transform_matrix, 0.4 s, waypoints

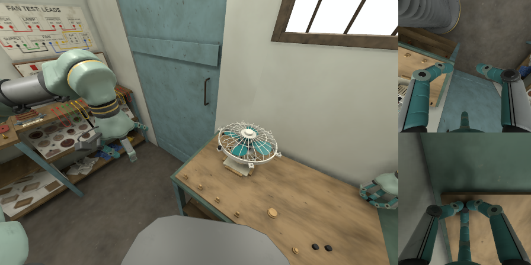R 444 -658 31, -1 0 -100, -50 87 0, 9, tips 0 -11 146, 11 6 145, -12 7 146. L 364 276 270, 0 0 -100, -38 92 0, 102, tips 0 34 146, 29 -17 146, -95 -55 130. Base. Camera 110 10 594, 76 10 -64, 13 -99 0
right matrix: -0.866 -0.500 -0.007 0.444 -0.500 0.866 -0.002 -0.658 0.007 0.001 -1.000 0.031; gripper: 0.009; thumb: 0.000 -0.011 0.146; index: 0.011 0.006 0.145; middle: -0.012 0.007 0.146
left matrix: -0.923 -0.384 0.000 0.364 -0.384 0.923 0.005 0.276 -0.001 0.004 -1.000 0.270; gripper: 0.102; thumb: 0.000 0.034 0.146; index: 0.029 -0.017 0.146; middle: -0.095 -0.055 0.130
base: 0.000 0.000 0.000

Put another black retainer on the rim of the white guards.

right matrix: -0.866 -0.501 -0.007 0.450 -0.501 0.866 -0.002 -0.646 0.007 0.001 -1.000 0.046; gripper: 0.000; thumb: 0.000 0.000 0.140; index: -0.003 -0.002 0.137; middle: 0.003 -0.001 0.138
left matrix: -0.923 -0.384 0.000 0.363 -0.384 0.923 0.004 0.276 -0.001 0.003 -1.000 0.270; index: 0.028 -0.016 0.147
